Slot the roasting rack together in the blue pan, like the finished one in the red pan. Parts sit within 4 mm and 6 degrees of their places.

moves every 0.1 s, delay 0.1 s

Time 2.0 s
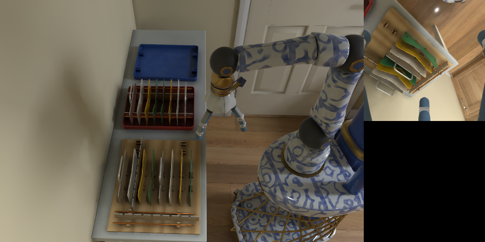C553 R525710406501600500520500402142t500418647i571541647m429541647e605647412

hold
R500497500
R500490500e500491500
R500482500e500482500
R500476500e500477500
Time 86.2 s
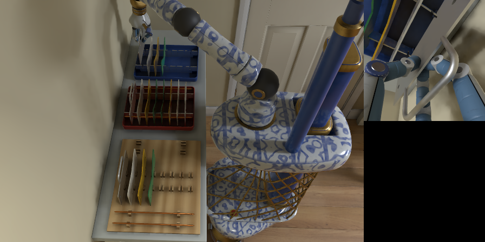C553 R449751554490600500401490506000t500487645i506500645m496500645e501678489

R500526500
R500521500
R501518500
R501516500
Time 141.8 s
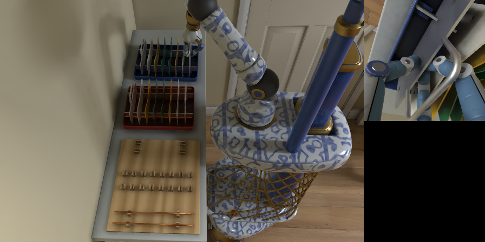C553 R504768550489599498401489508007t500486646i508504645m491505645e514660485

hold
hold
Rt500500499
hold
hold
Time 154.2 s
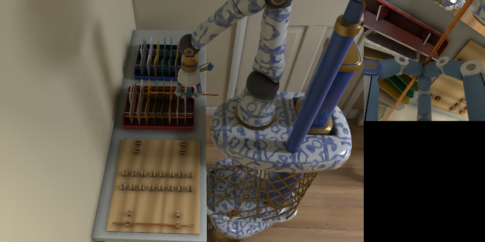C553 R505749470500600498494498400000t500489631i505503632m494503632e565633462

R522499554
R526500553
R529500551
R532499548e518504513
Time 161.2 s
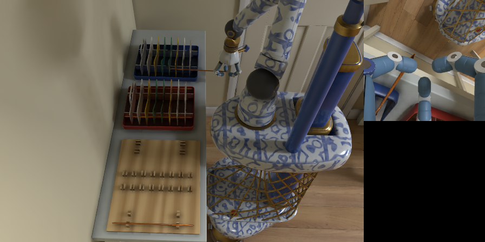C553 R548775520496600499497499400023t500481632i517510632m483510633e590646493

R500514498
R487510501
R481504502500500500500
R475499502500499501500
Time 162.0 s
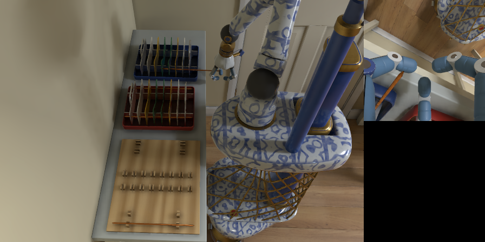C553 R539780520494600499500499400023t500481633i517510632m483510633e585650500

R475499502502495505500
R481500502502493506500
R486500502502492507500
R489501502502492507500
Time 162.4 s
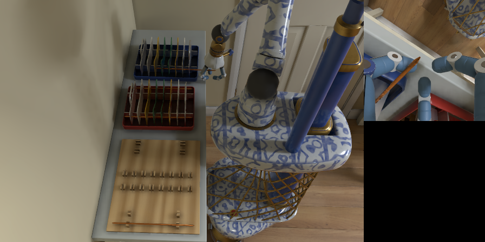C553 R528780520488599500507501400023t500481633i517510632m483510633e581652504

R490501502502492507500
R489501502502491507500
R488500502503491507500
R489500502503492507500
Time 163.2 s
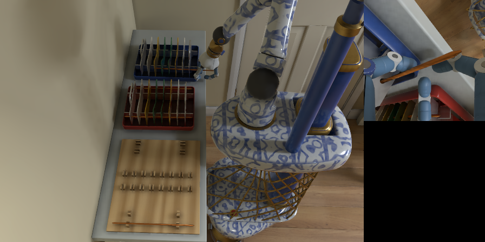C553 R518781522470595501528510405023t500481633i517510632m483510633e586657508

R490500500
R493500500
hold
hold
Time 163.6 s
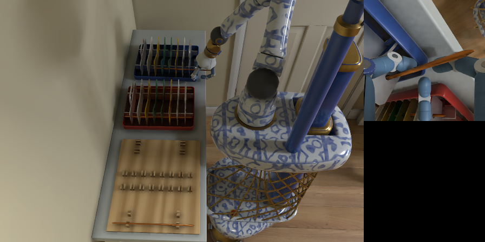C553 R514781522468595501530511405023t500481633i517510632m483510633e585658510

hold
R507501500
R513501501
R517501503
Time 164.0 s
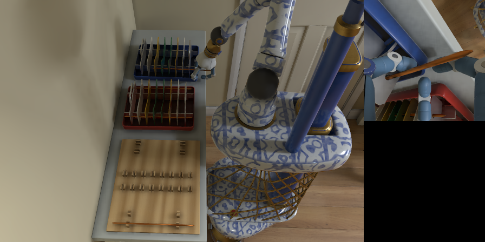C553 R515781522468595501530511405023t500481633i517510632m483510633e585658509

R519502505e516501495
R524502503e519501493
R529501500
R533500499
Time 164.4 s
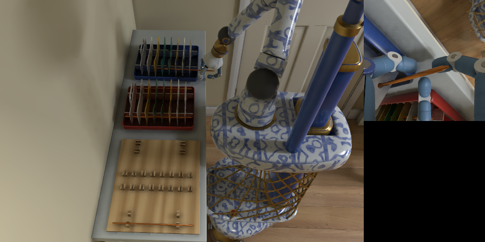C553 R523782524468595501530511405023t500481633i517510632m483510633e593658507

R533500498
R528500498
R520500498
R511500500
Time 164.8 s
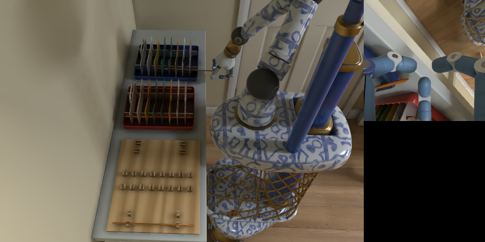C553 R536781523467594501530512405023t500481633i517510632m483510633e605660501

hold
R500500500
hold
hold
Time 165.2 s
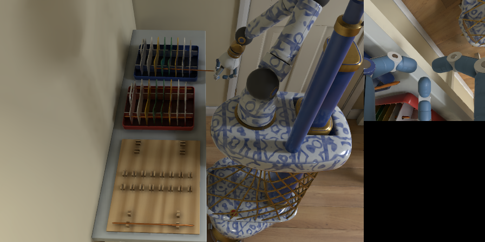C553 R539781523467595501530511405023t500481633i517510632m483510633e608660499

R498496495
R496493491
R493493492
R491496496
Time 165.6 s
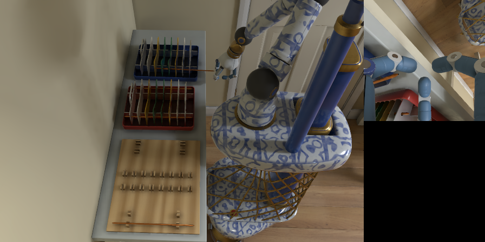C553 R538780520468595501530511405023t500481633i517510632m483510633e607659498

R488499500
R486500501
R482500502
R480499502
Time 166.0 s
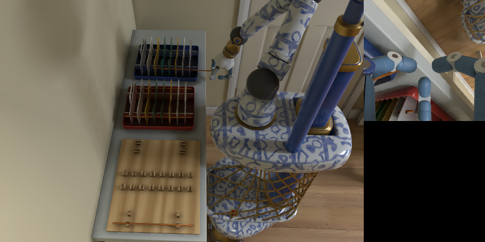C553 R533779520468595501530511405023t500481633i517510632m483510633e603657500

R479500502e478497510
R479500502
R478500502
R479499502
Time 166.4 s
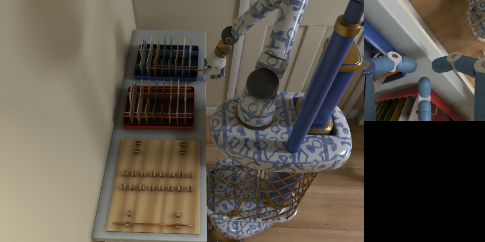C553 R524779521468595501530511405023t500481633i517510632m483510633e594656504

R482499501
R485500501
R487500501
R489500501
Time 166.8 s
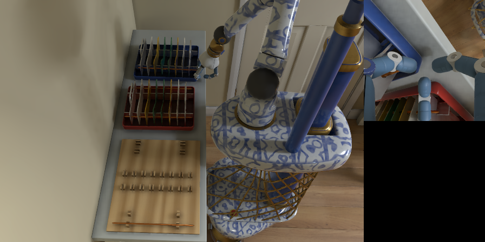C553 R517779522468595501530511405023t500481633i517510632m483510633e588657507

hold
R498500500
hold
hold
R510497500
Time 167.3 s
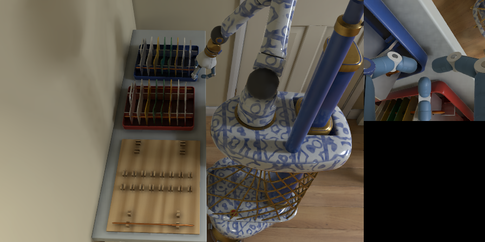C553 R515779522468595501530511405023t500481633i517510632m483510633e585657509

R520494500
R518486500499504497500
R509477500498508493500
R502467500497512490500e493479476
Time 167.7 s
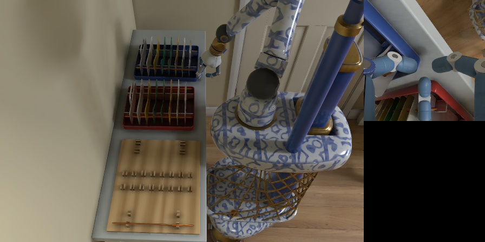C553 R520776522469595501528510405023t500481633i517510632m483510633e592656505

R500460499497514489500
R499457498497514488500
R499457496496514488500
R496459488496514488500
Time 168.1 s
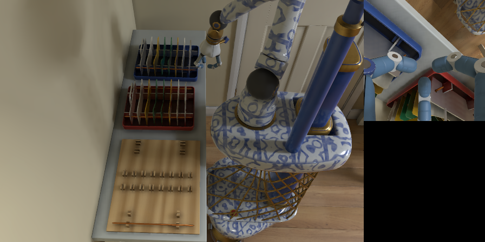C553 R522761522485599502511504401023t500481633i517510632m483510633e588646494

R493463477496514489500
R489476462497509493500
R487488452
R486497447
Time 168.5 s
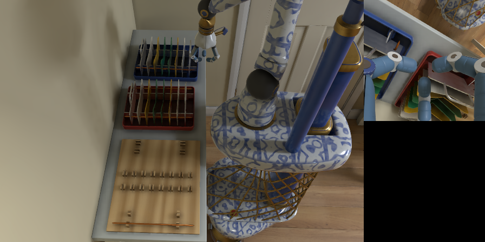C553 R520746513500600499494499400023t500481633i517510632m483510633e581639482

R485500445
R485501444
R486500444
R486500445499499500500
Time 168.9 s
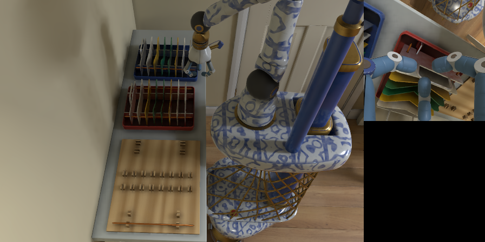C553 R514745491500600500493500400023t500481633i517510632m483510633e577636473

R485501445
R485501444
R485500444
R485500444498500501500
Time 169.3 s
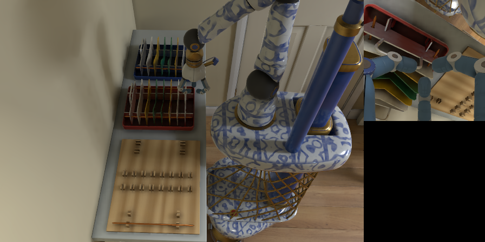C553 R508746468501600501494501400023t500481633i517510632m483510633e572634467

R485500444
R486500444498499501500
R486500444
R485500444
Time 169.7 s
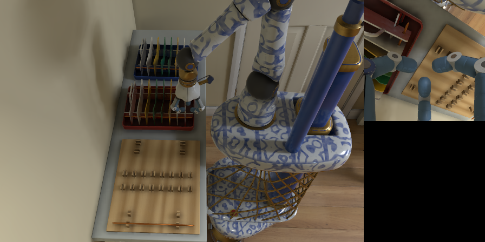C553 R502746445501600500494500400023t500481633i517510632m483510633e563633458

R485501445
R485501445
R485500444
R485500444
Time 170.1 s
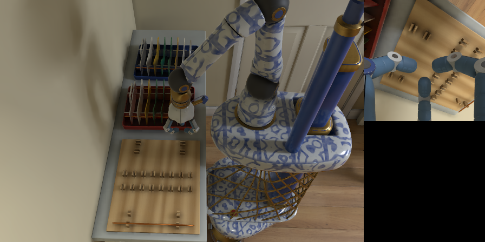C553 R496746423501600500494500400023t500481633i517510632m483510633e555634444

R485500445e488510462
R486500445499499500500e489512461
R486500444e489514463
R485500444e489516465
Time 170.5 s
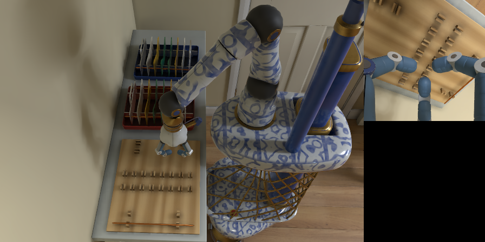C553 R490746400501600500494501400023t500481633i517510632m483510633e550638428

R485500445
R485500445
R485501445
R485502445
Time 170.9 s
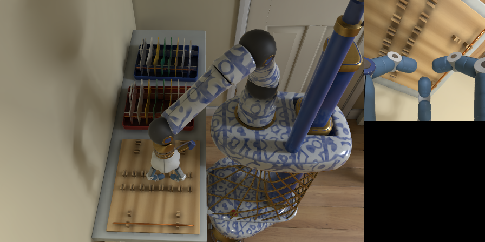C553 R484746377502600501495501400023t500481633i517510632m483510633e544645413

R486506446499499501500
R488518453e487531468
R490532463
R493542477
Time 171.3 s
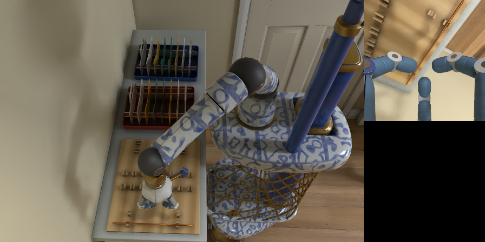C553 R478750356502600501495501400023t500481633i517510632m483510633e538657400

R496544490
R498536498
R499525500
R500513500
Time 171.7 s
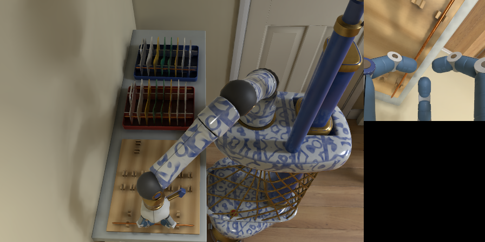C553 R476767350501600501495501400023t500481633i517510632m483510633e533667393

R500504500
hold
hold
R500507500
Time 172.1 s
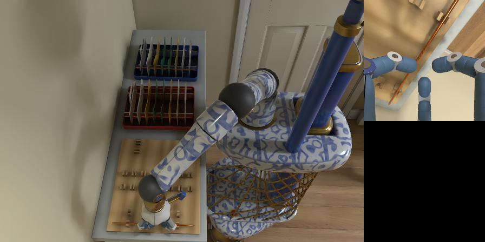C553 R476770350501600500495500400023t500481633i517510632m483510633e532668392

R500514500
R500517500
R500516501
R500515501
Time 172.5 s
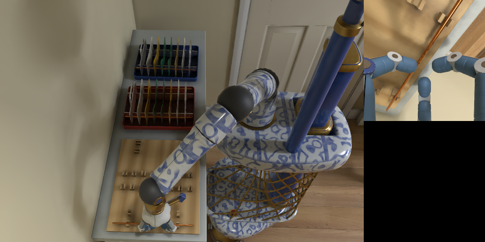C553 R476775349501600500495500400023t500481633i517510632m483510633e531671391

R501513501e500507495
R500507500
hold
R500500500
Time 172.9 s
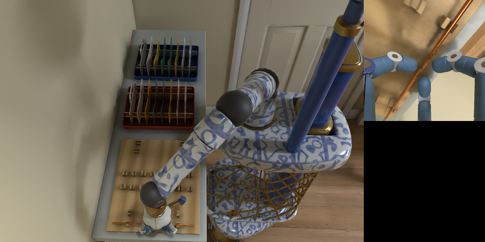C553 R476780350501600500495500400023t500481633i517510632m483510633e531673389

hold
Rt500503500i498499500m502498500
Rt500505500i496498500m504497500
Ri496498500m504497500
Rt500504500i496498500m505498500
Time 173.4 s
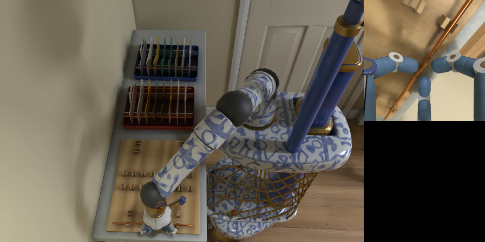C553 R476780350501600500495500400019t500483633i516509633m485509633e531673389

Rt500504500i496497500m505498500
Rt500504500i496497500m505498500
Rt500499500i496497500m505497500
Ri495498500m505497500
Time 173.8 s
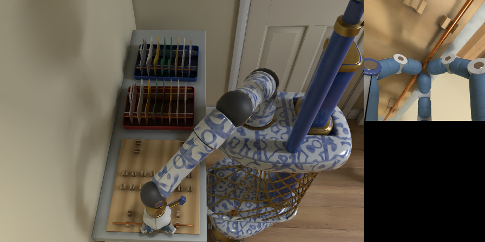C553 R476780350501600500495500400008t500487633i511506633m490506633e531673389

Ri495498500m505497500
Ri495498500
Rt500504498i496498496m504497496
Rt500510494i489494489m511494489
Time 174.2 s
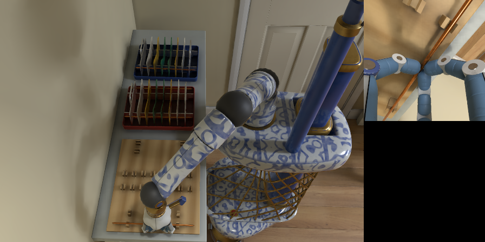C553 R476780349500600500495500400004t500485633i507504634m494503634e531673389

Rt500511493i487493487m514493487
Rt500507496i491495493m509495492
R500498500m509495492
R500490500i491495492m510494491
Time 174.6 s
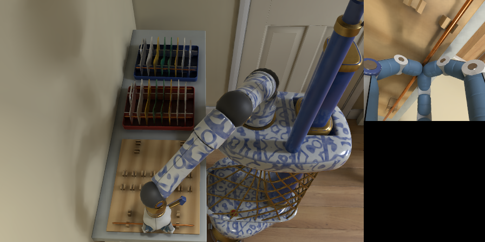C553 R476780350500600500495500400001t500488632i506503632m495503632e531673389

R500480500t500507495i490494491
R500473500t500508495i489494491m511494490
R500469501i489494490m512493489
R500461502t500509494i488493490
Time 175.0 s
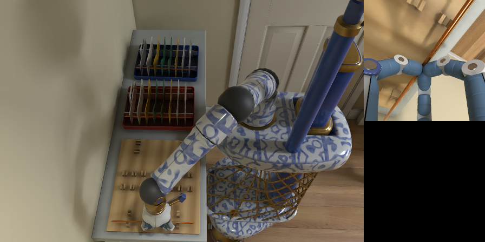C553 R476773350500600500495500400001t500488632i506503632m495503632e532670391

R501454506i487493489m513492488
R503454518t500510493i487493488m514492487
R505461533i486492488e515469524
R508475546t500511493i486492487m515491486e516469527
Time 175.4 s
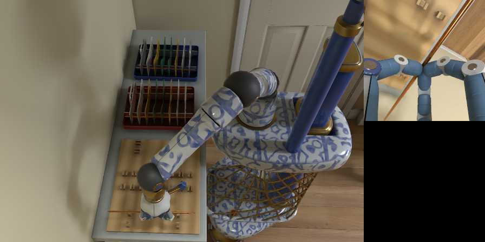C553 R477756353500600500495500400000t500488632i506503632m495503632e536660397

R510489553t500511492i485491486m515491485
R510497556t500512492m516491485
R509499558501501500500t500512491i484491485m516490484
R509500558i483490484m517490483
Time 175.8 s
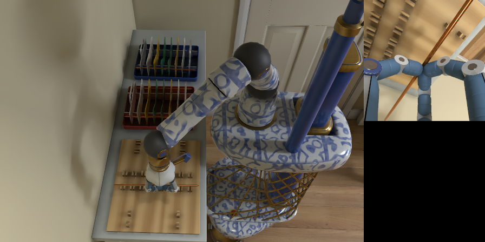C553 R481749374500600499496499400000t500488632i506504632m495503632e542648410

R509500558
R509500557
R510500558e510487529
R510500558e511489528
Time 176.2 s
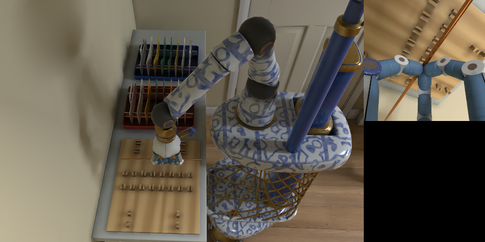C553 R485749398500600499495499400000t500489632i506504632m495503632e546640424

R510500558
R509500558501501500500
R509500558
R509500558
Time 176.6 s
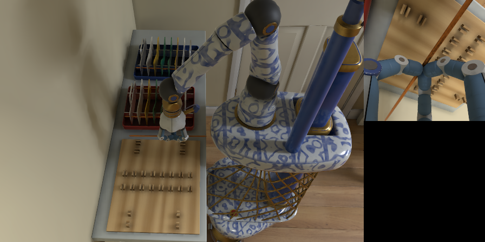C553 R490750422500600499494499400000t500489632i506504632m495503632e550635437

R510500558
R510500558
R509500559
R509501559
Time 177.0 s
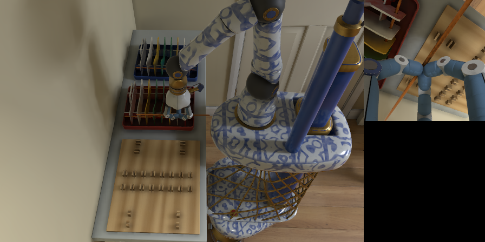C553 R494750445500600498494498400000t500489632i506504632m495503632e555633448

R509500559
R510500559
R511500559
R513501558
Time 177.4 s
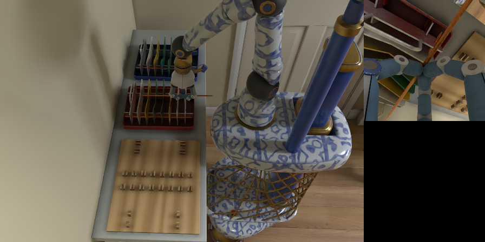C553 R499750469500600498494498400000t500489632i506504632m495503632e556633453

R516500557e485502498
R519500557502501499500e482503498
R522500556e480504501
R526500555e479505506
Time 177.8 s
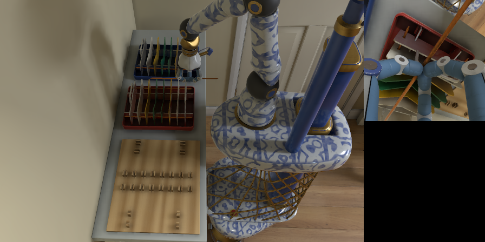C553 R505750492500600497494497400000t500489632i506504632m495503632e551634453

R528500553e479505510
R530500551e478507514
R531500551e479508519
R532500551501500499500e485508527
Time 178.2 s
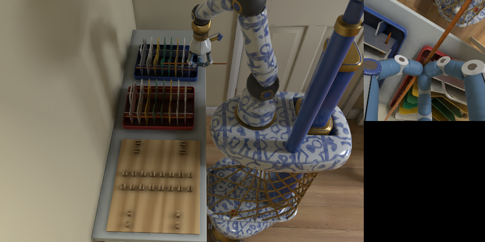C553 R517750513500600498493498400000t500489632i506504632m495503632e543636458

R532501551e493508534
R531500550e500508537
R531500549e509507539
R532500548e520507542
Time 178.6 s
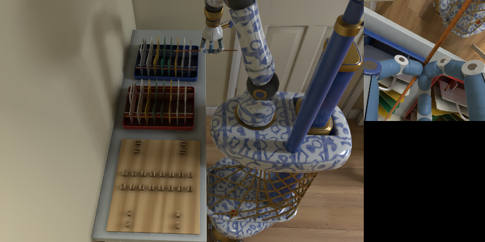C553 R530750534500600498493498400000t500489632i506504632m495503632e539639471

R532500549e527508543
R532500549e530510542
R531501548500500501500e530513540
R529508544e527516538
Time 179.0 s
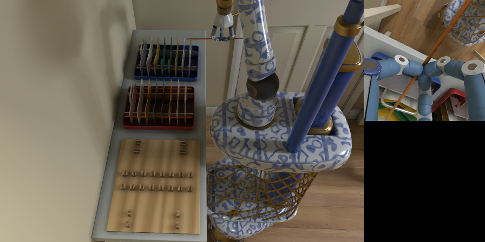C553 R543750554501600498494498400000t500489632i506504632m495503632e549643489

R525516536e523518534
R515529521501501500500e520516528
R507538508e518515523
R502536501e514513517
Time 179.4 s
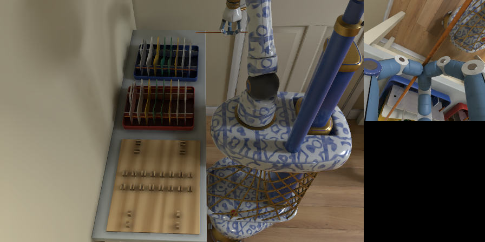C553 R553757569500600497494498400000t500489632i506504632m495503632e559650503

R500527499e510510512
R500514499
hold
hold
